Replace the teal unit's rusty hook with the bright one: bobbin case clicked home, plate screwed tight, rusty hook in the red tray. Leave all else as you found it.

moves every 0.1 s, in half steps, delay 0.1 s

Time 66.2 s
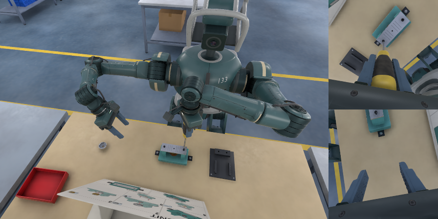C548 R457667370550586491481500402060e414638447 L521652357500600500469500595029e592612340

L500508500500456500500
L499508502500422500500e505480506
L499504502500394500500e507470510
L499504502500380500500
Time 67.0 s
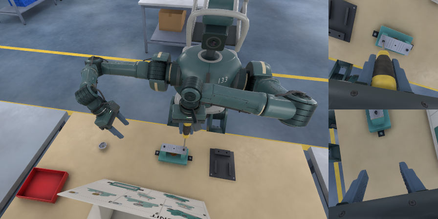C548 R457667371550586491481500402060e414638447 L520652358500600500401500484029e594602344

L496506499500378500500
L496506499500378500500e500466520
L497506498500378500500
L498506499500376500500
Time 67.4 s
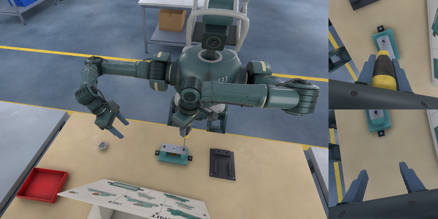C548 R457667371550586491481500402060e414638447 L520652357500600500451500413029e594595348

L498506499500376500500e500462527
L498506499500378500500
L498506499498378499500
L498506499500376500500
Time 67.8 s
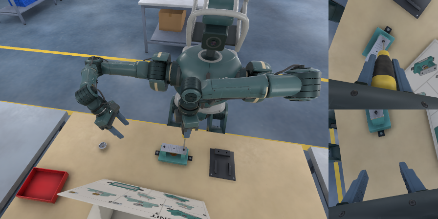C548 R457667371550586491481500402060e414638447 L520652357500600500537500407029e594587354

L501506498500376500500e495460538
L501506498500376500500
L500506500498380499500
L502506501498378499500
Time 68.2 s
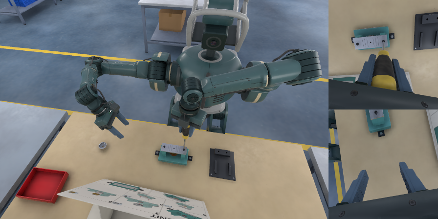C548 R457667371550586491481500402060e414638447 L520652357500600500596500471029e592579362

L502506501500378500500
L502506501500376500500e480464555
L502504501500394500500
L499498502500474500500
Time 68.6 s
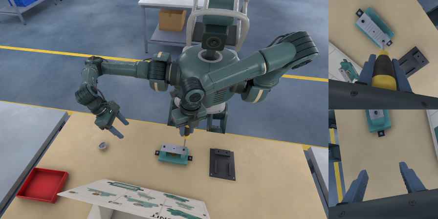C548 R457667371550586491481500402060e414638447 L520652357499600500585501553029e589572373

L497492500500562500500
L498492499503606500500
L498496499502614501500
L498500499500614500500
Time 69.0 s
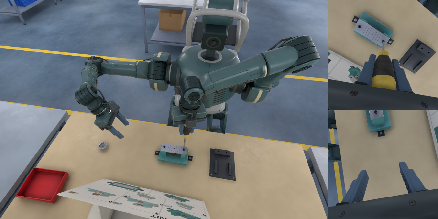C548 R457667370550586491481500402060e414638447 L520651357500600500600500495029e592577365

L497500500500616500500e508532461
L497500500502614501500
L499498502500614503500
L499500502499616502500
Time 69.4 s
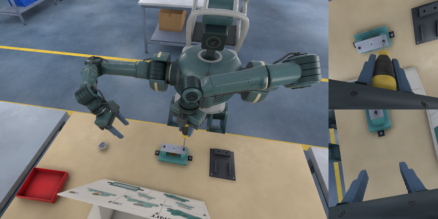C548 R456667370550586491481500402060e414638447 L520651357500600500562500422029e594584356

L499500502500614500500e501532471
L499500502500614500500
L500500503502614501500
L502500504500616500500e499534477
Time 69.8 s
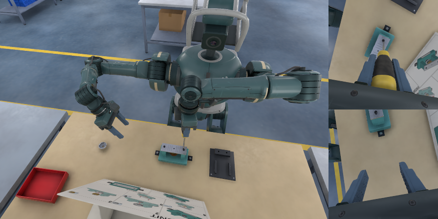C548 R456667371550586491481500402060e414638447 L519651357499600500482500402029e594592350

L502500501500614500500
L502500501500616500500
L502500501502616501500e497532480
L502500501500614500500
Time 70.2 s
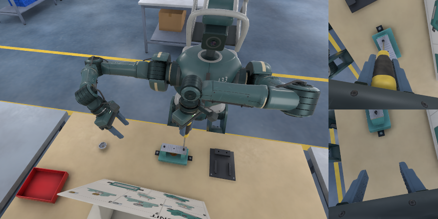C548 R457667370550586491481500402060e414638447 L520651357499600500414500448029e594599346

L502500501500614500500
L502502501500614500500
L503500500500616500500e495528489
L503500500500618500500
